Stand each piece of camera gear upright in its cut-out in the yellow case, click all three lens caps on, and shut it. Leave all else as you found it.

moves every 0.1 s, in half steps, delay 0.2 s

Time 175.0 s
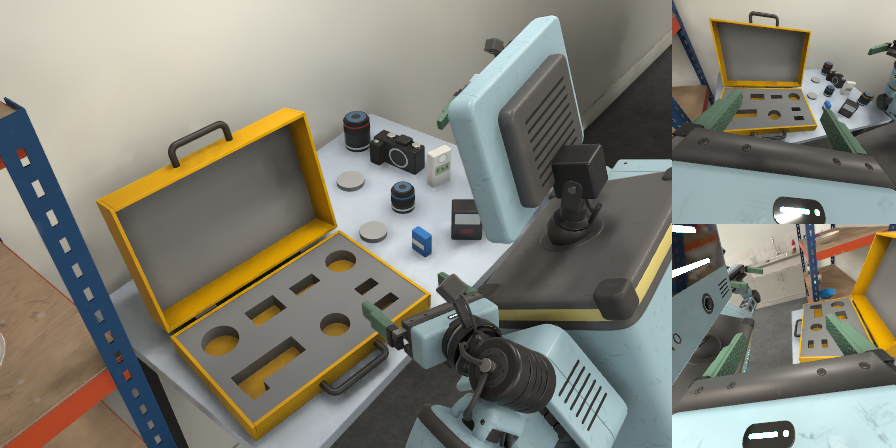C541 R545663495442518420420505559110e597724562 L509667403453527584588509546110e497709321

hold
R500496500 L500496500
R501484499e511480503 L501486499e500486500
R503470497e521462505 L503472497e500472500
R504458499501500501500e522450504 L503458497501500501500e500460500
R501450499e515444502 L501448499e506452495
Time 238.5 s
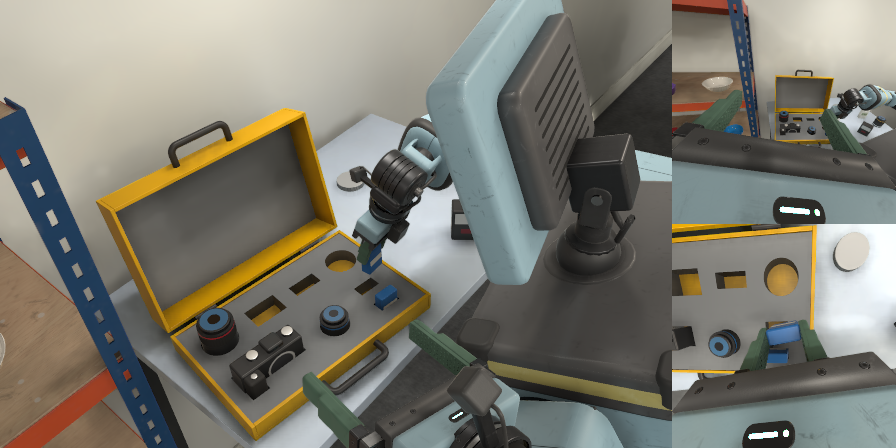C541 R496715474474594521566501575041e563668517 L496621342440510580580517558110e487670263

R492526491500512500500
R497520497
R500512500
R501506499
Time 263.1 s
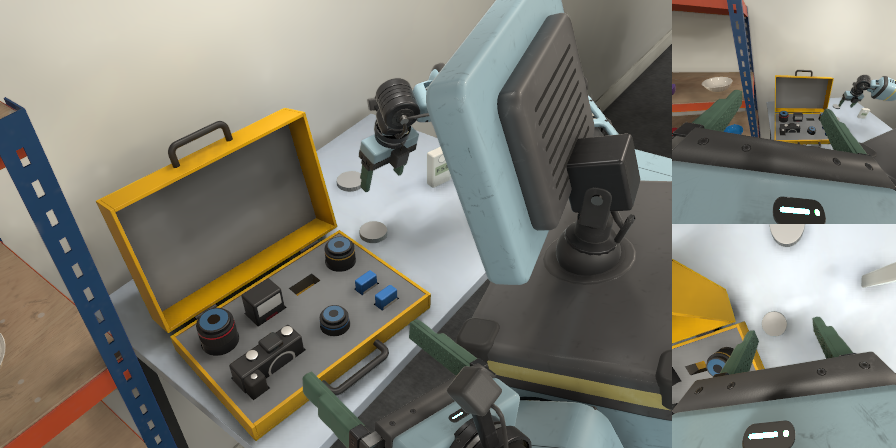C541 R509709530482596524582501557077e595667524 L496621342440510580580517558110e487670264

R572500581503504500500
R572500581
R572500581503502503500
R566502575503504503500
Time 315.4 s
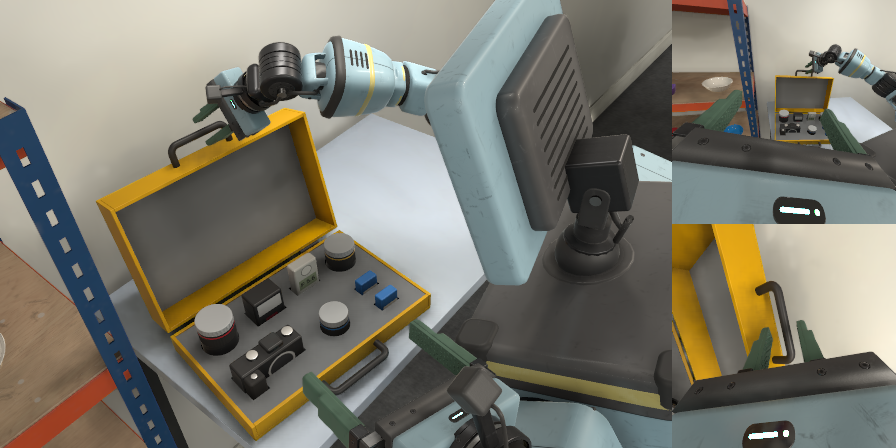C541 R425657501424561525457425551036e540648496 L496621342440510580580517558110e487670263

R500502500
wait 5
R500498500
hold
hold
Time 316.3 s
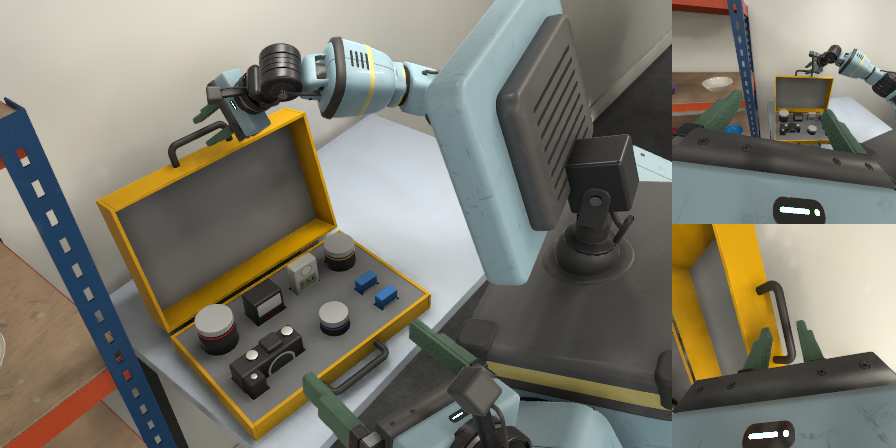C541 R425657501425561525457425551036e540648496 L496621342440510580580517558110e487670263

hold
R491506502
R483512508
R477518508
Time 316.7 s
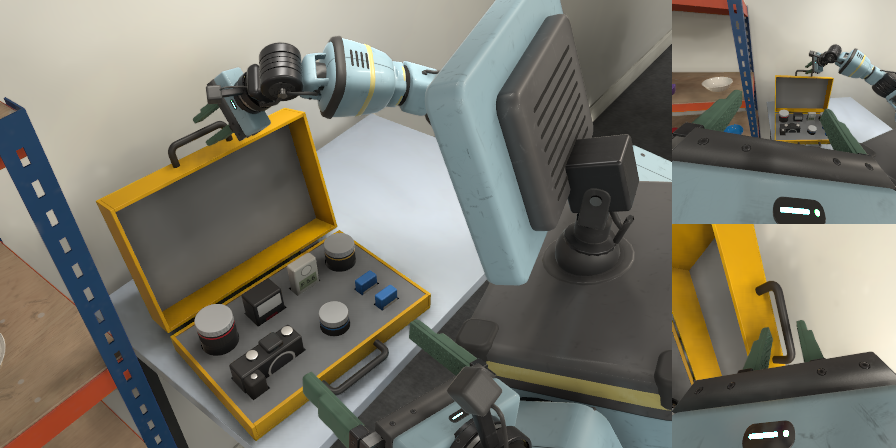C541 R425657501424561525457425551036e539648496 L496621342440510580580517558110e487670263

R477518508
R484514506501500499500
R490506504
R496500501500500500500
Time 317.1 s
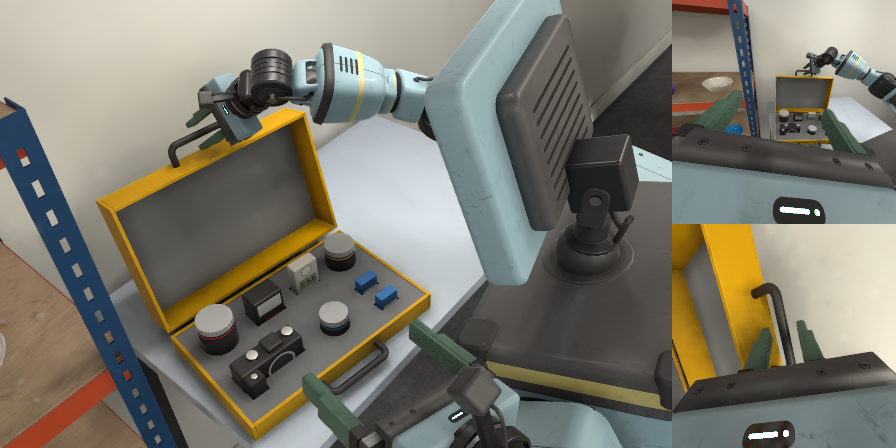C541 R420661503425561525457426551036e535650492 L496621342440510580580517558110e487670263

hold
hold
R500502500500500500464
hold
hold
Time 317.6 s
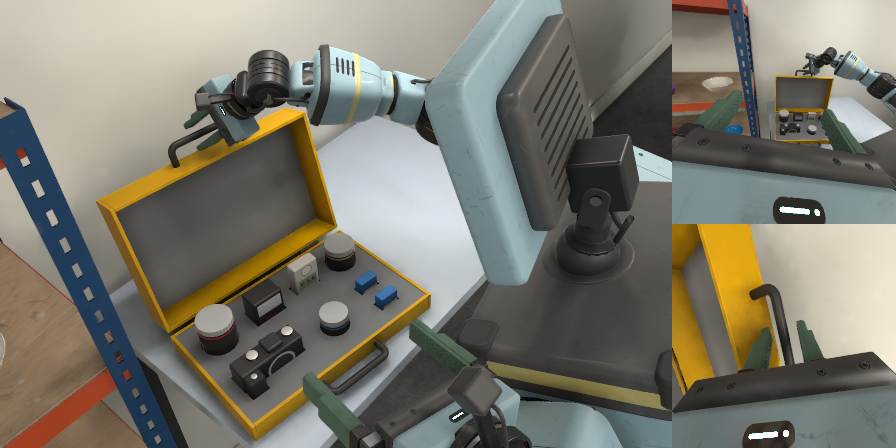C541 R420661503425561525457426551036e535650492 L496621342440510580580517558110e487670263

hold
hold
hold
hold
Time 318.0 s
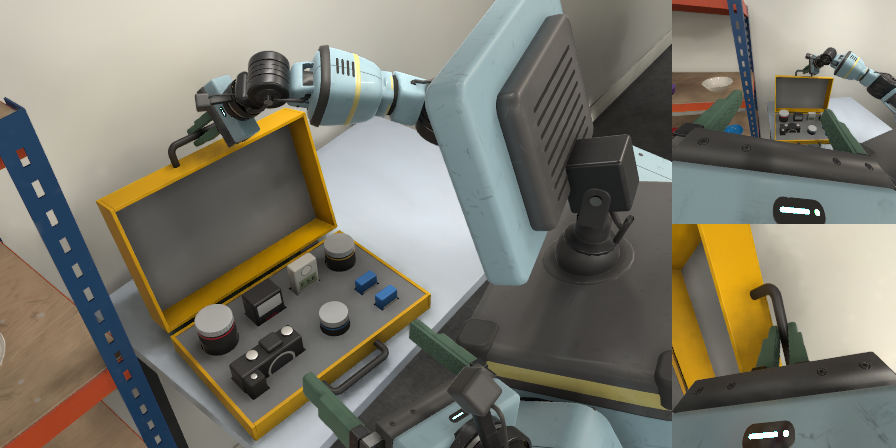C541 R420661503425561525457426551013e535650492 L496621342440510580580517558110e487670263

hold
R507496493
R518490481
R534482460
R551478443497498497500
R562480429495498494500e536472524
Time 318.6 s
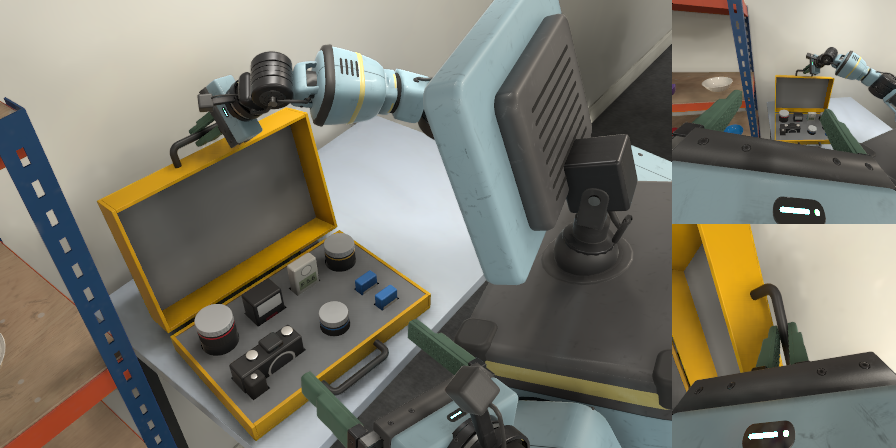C541 R423659499424560526458425551013e538649495 L496621342440510580580517558110e487670263

R567484425495498491500
R568492424493498490500
R567500425492500491500
R568510424491500490500
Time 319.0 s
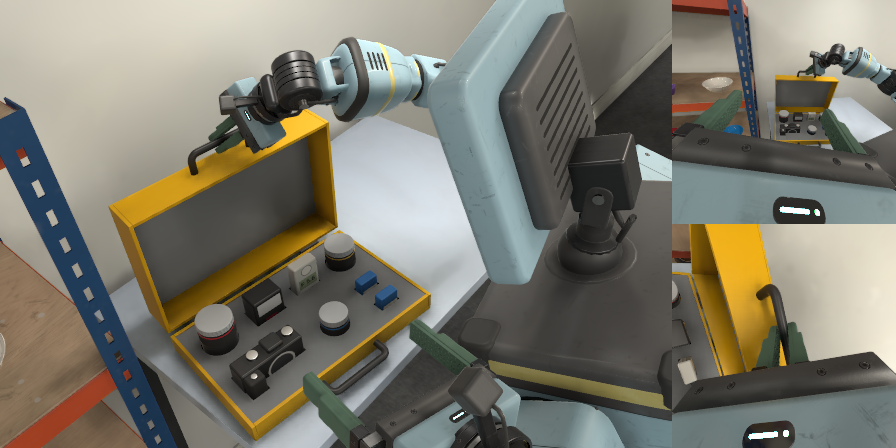C541 R437655483426564523455429554013e545644500 L496621342440510580580517558110e487670264

R567516422491500490500
R567524425491498490500
R565530426491498490500
R562536429491500490500
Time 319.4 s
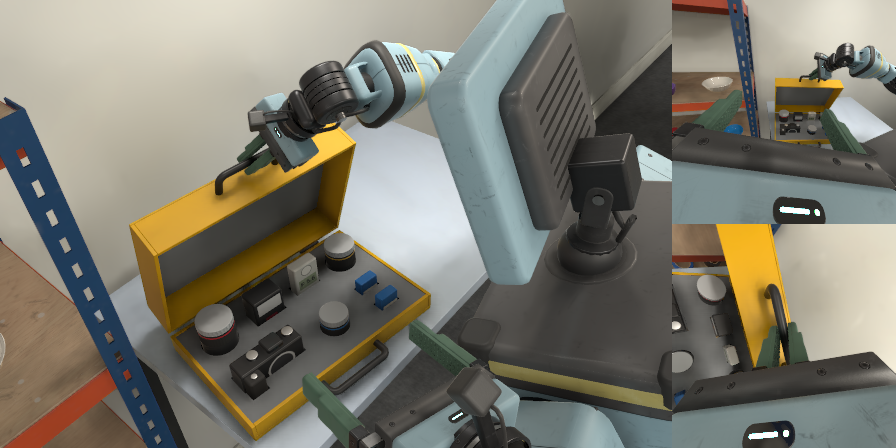C541 R452658466430569519451435558013e549642502 L496621342440510580580517558110e487670264

R561542430491500490500
R559548432491500490500e497502500
R558554433489500491500e494502497
R555560436489500491500
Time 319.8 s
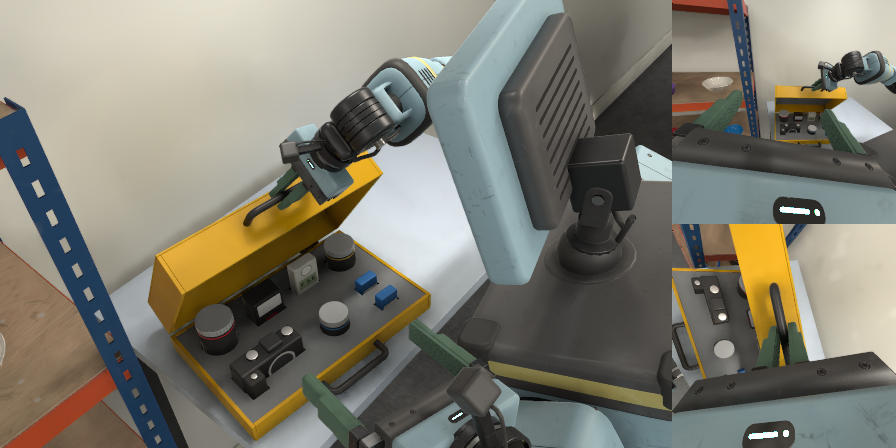C541 R465666451434574514447441561013e549642502 L496621342440510580580517558110e487670264

R552562438489500491500
R549570444489500491500
R546576447490500493500
R540580452490500493500
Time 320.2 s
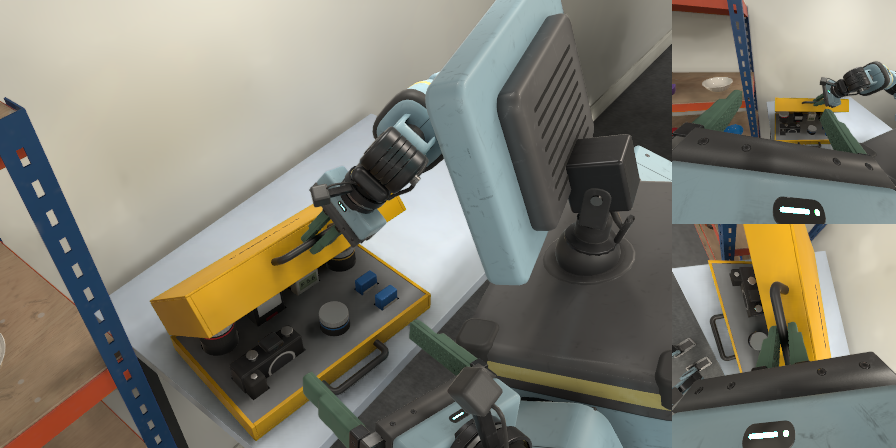C541 R477680438439579509444449565013e546645501 L496621342440510580580517558110e487670263

R537584455489500491500
R533588462489500491500
R530590464490500493500e479546492
R524584473492502494500e483544494
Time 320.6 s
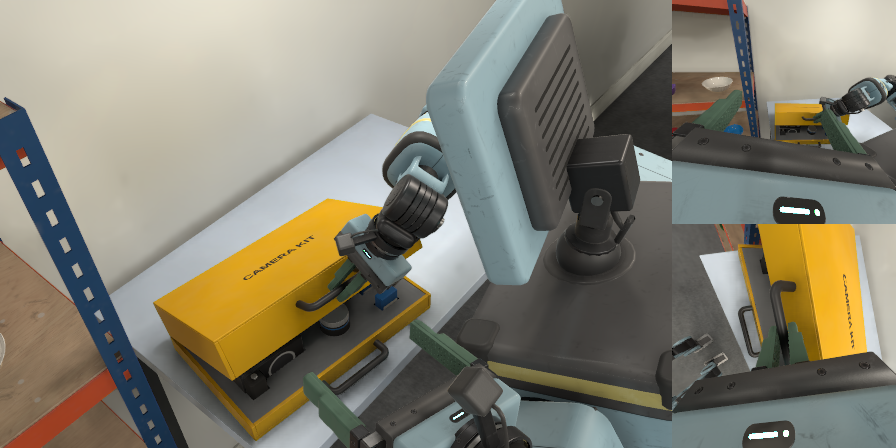C541 R485698428444583503440457568013e541654499 L496621342440510580580517558110e487670263

R518574478492502494500e487544495
R512560484492502494500
R507544490
R505534493496502498500
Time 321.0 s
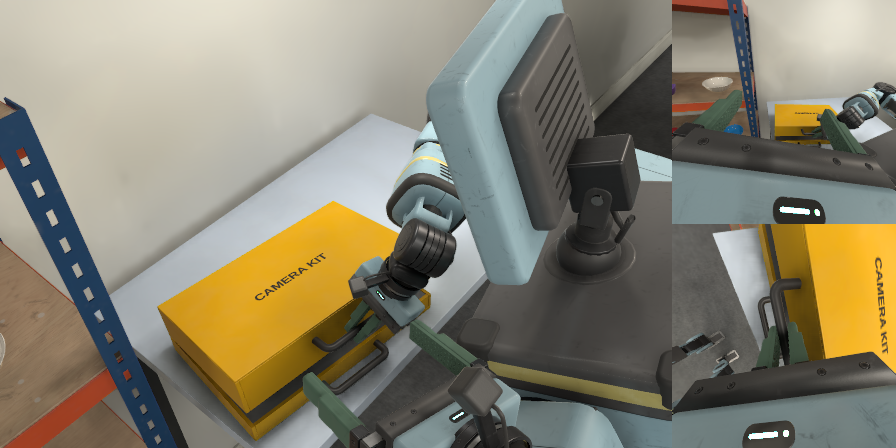C541 R490715423448585500439463570013e538663498 L496621342440510580580517558110e487670264

R503528494496502498500
R502528496
R502528496496500498500
R502524496
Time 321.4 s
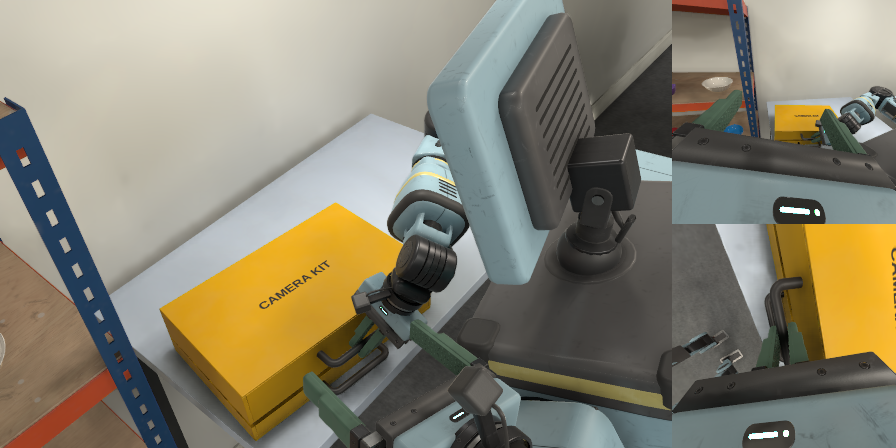C541 R491721422449586499439464570013e537667498 L497621342440510580580517558110e487670264

R500516497
R501516499
R501516499497502497500
hold
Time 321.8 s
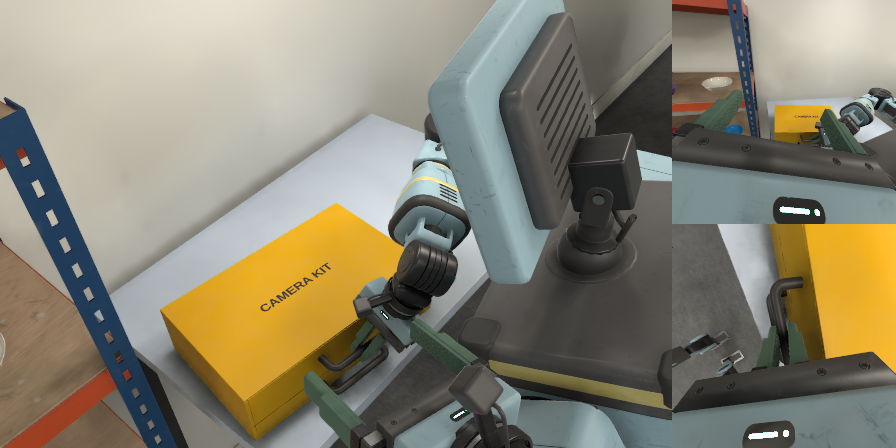C541 R491722422448585497438465570013e537669498 L497621342440510580580517558110e487670264

hold
R501530499
R501540499
R503542497
hold
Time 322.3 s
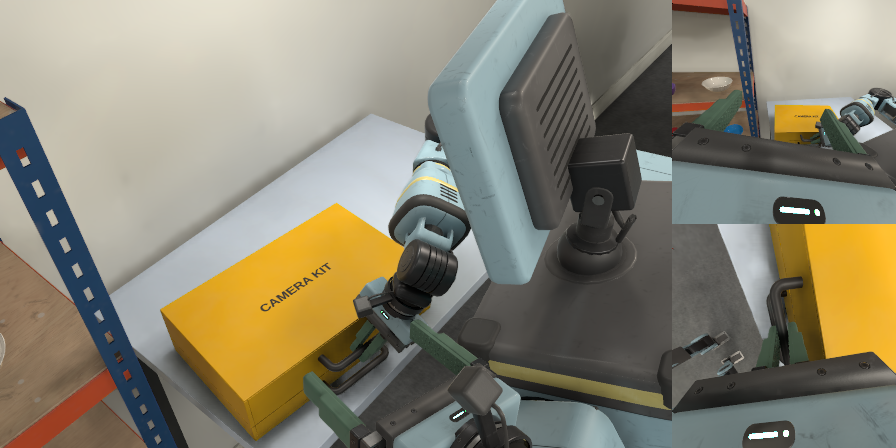C541 R490723422447585497439464571014e538670498 L497621342440510580580517558110e487670264

hold
hold
R509532492
R509542492
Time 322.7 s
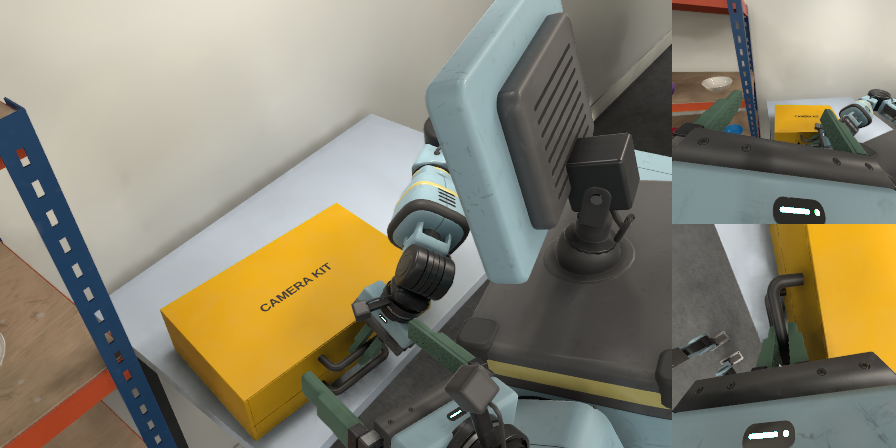C541 R490725423448585497439465571013e538671498 L496621342440510580580517558110e487670264

R510540491
hold
hold
hold
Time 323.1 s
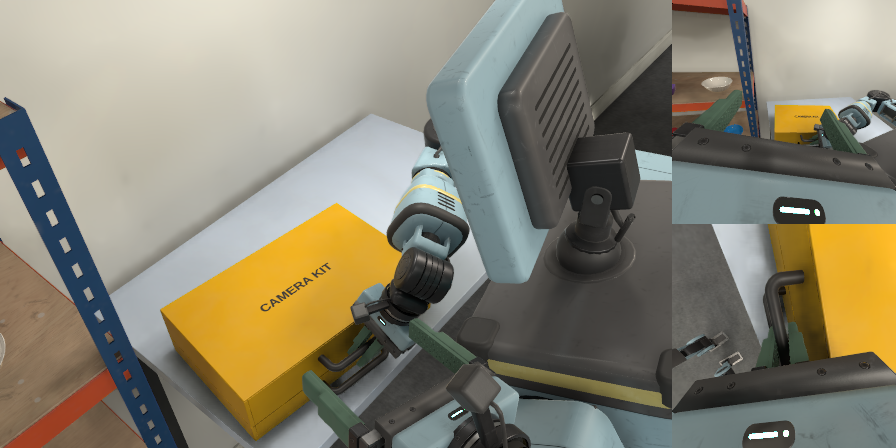C541 R489727423448586497439465571014e538673499 L496621343440510580580517558110e487670264

R513534488
R513542488e493520493
R515542486
hold
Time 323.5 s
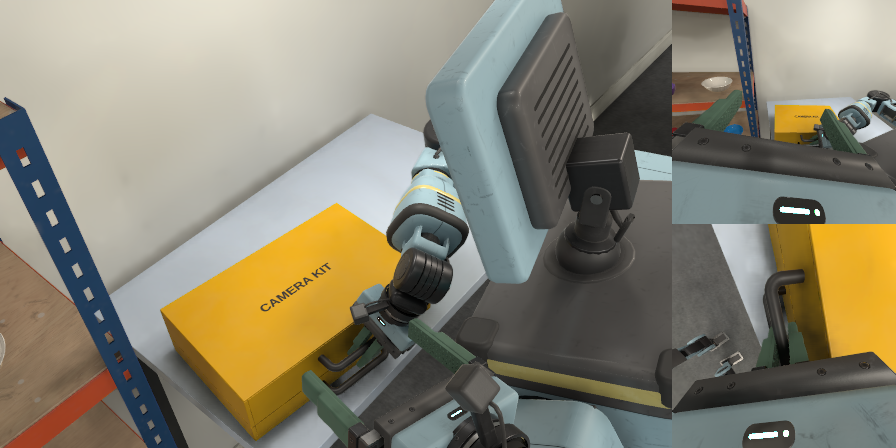C541 R489728424448585497439465571014e538673499 L496621342440510580580517558110e487670264

hold
hold
R516532482
R518540481
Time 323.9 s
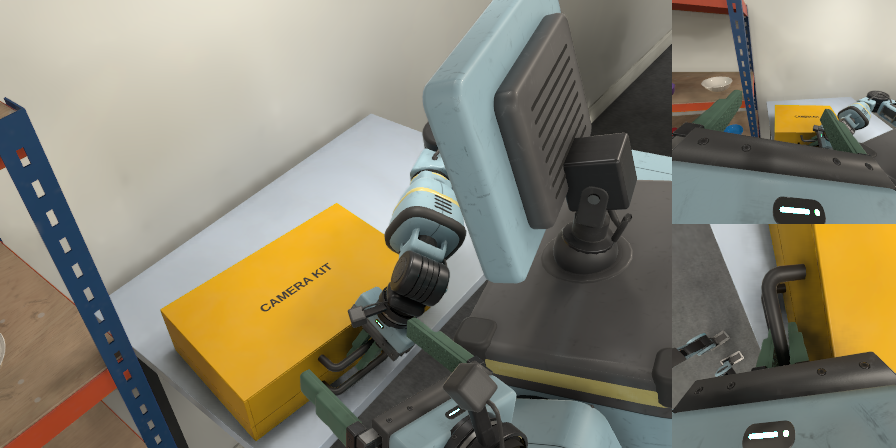C541 R489730424449586497438466571013e538673499 L496621343440510580580517558110e487670263

R519540482
hold
hold
hold
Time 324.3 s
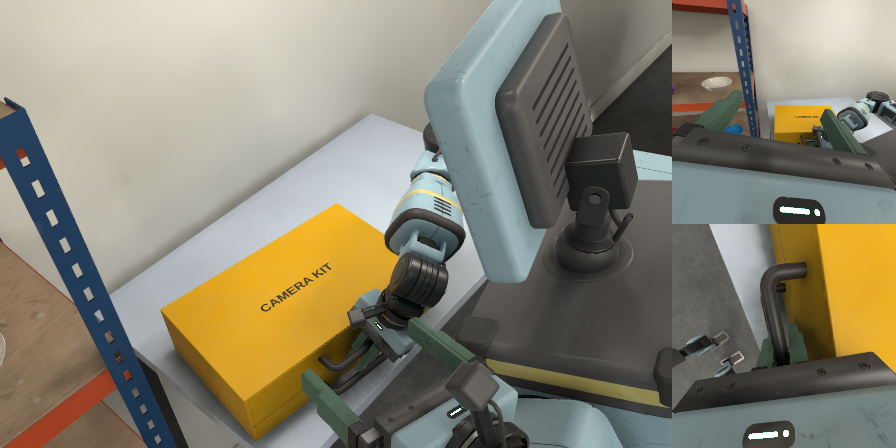C541 R488732424450586496438467571013e538674499 L496621343440510580580517558110e487670264

R521518481
R521508481
R519502482
R518500484503500503511
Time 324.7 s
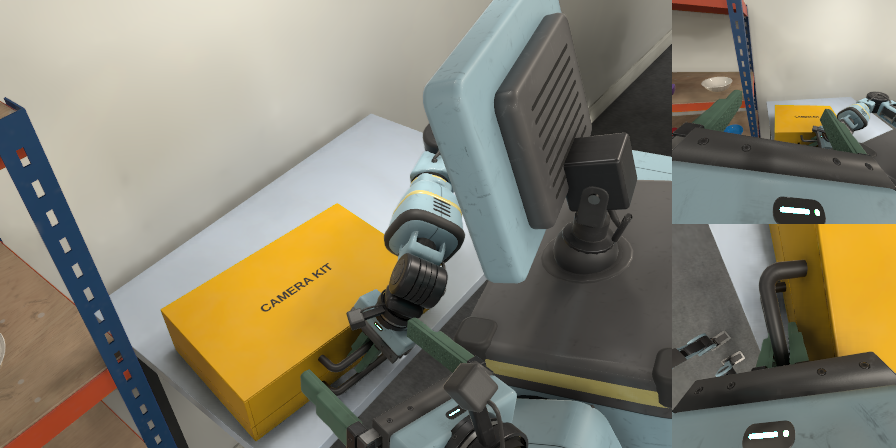C541 R489732424450587496438467571013e538675499 L496621343440510580580517558110e487670263

R513498488
R507498493501500501500
hold
R501498499
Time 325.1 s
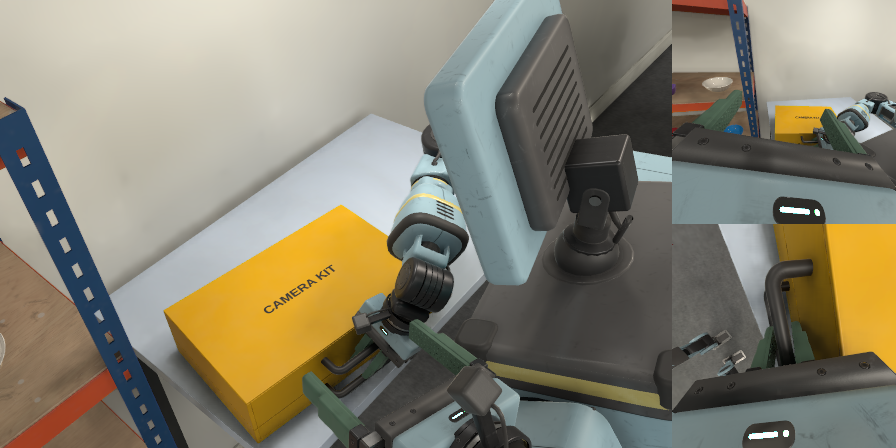C541 R491732422450586497438466571025e537675498 L497621342440510580580517558110e488670263

R504490496
R507476493
R509454489
R510434488500500500526e495454494
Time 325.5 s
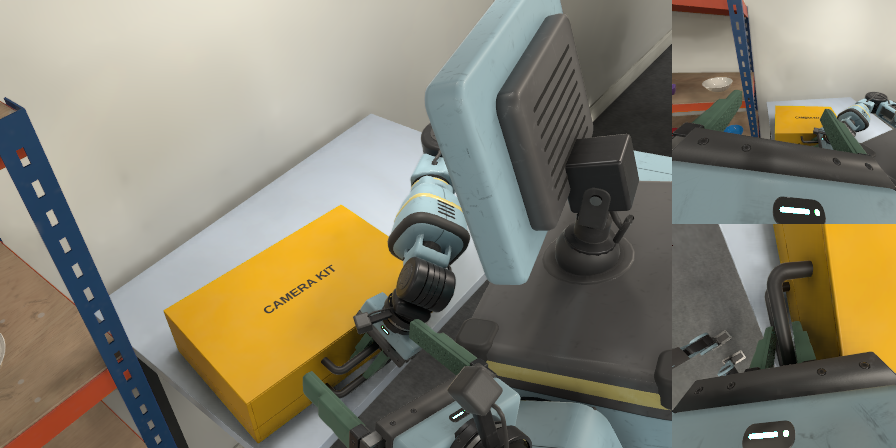C541 R491730421449586497438466571025e537673497 L496621342440510580580517558110e487670263

R506426492
R503430494
R501444499
R500460500
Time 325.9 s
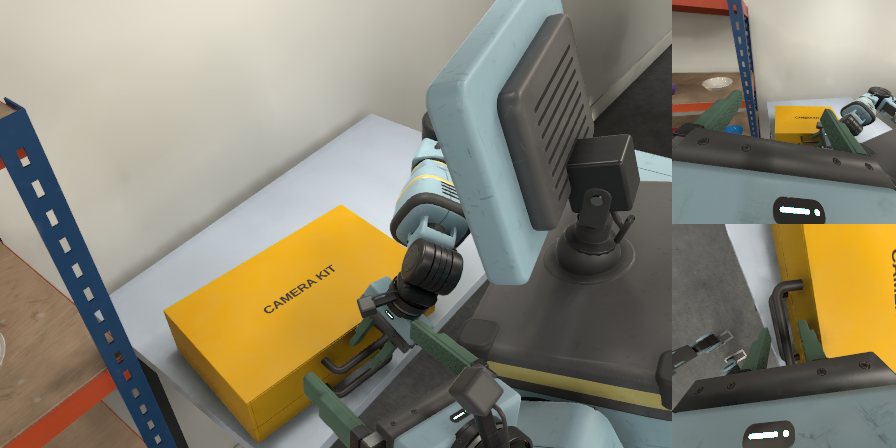C541 R493716419449586497438466571050e536664496 L496621342440510580580517558110e487670263

R499478501
R499488501
hold
hold
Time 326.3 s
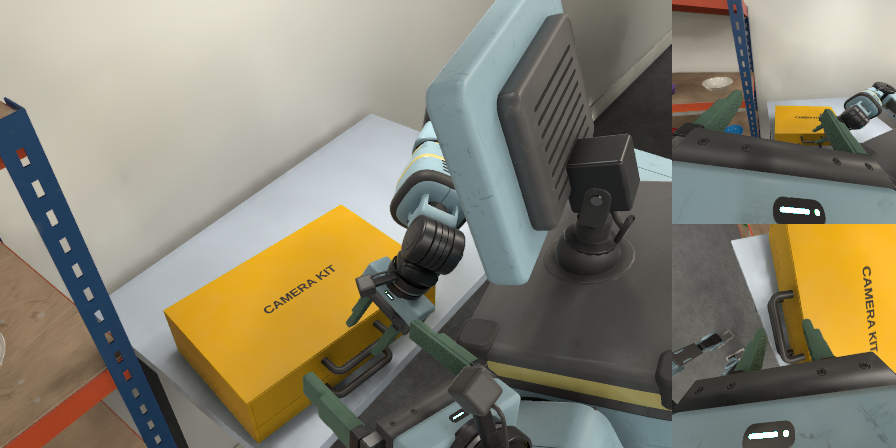C541 R493708419449586497438466571050e537660496 L496621342440510580580517558110e487670263

hold
hold
hold
R500502500
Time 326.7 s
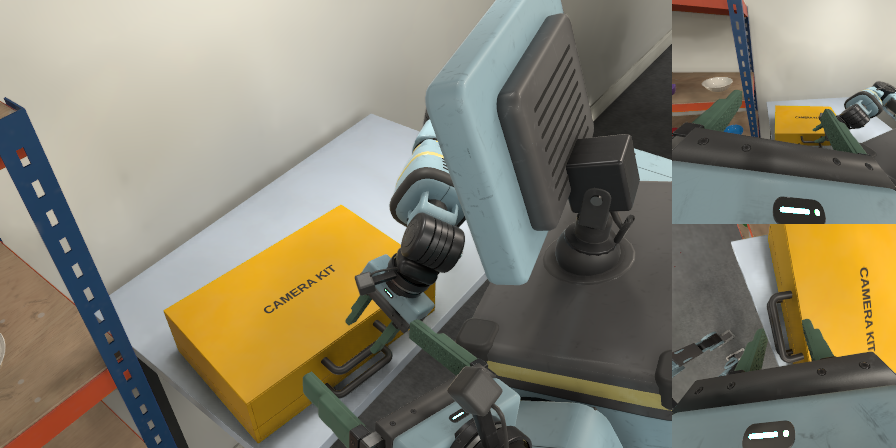C541 R493708419449586497438466571050e537660496 L496621342440510580580517558110e487670263

hold
hold
hold
hold
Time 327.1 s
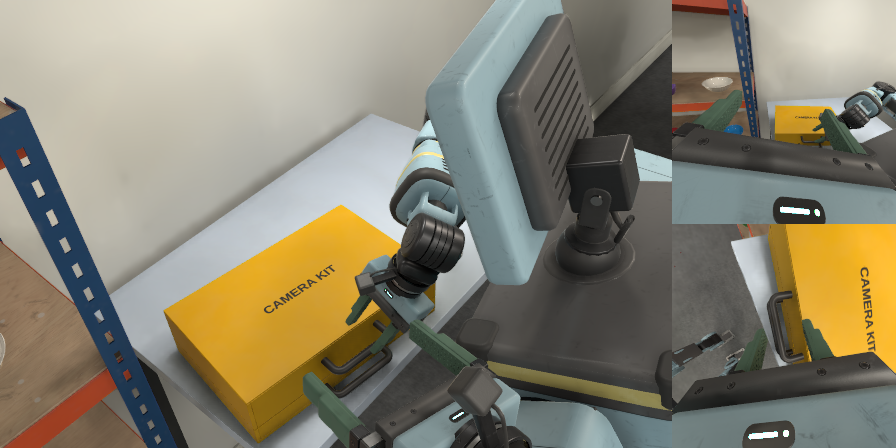C541 R493708419449586497438466571050e537660496 L496621342440510580580517558110e487670263

hold
hold
hold
hold
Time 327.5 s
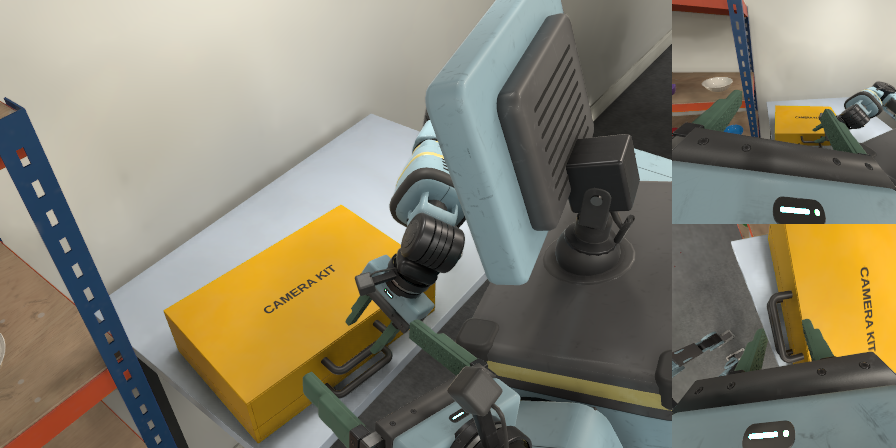C541 R493708419449586497438466571050e537660496 L496621342440510580580517558110e487670263

done
